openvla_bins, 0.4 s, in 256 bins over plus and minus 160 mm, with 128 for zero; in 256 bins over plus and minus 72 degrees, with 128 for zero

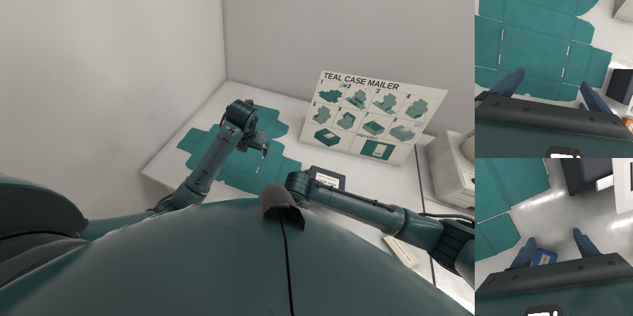R 166 168 619, 8 46 88, 87 40 -29, 73. L 39 -37 610, 14 29 95, 92 32 -23, 110. Base. Head 11 54. Camera 1378, 0 -59 -81

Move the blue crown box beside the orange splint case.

112 115 98 126 141 151 169 128 128 128 128 128 128 255 128 128 128 128 128
